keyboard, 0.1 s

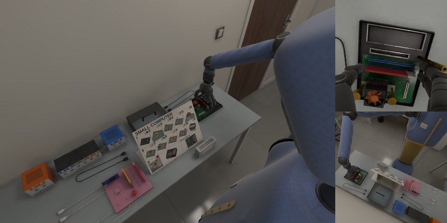R 258 1016 1018, -1 100 1, 66 1 -75, 143, tips 0 -83 176, 15 82 178, -15 83 177. Base. Camera 1065, -2 74 67, 100 3 0

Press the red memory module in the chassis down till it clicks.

> r6 x1
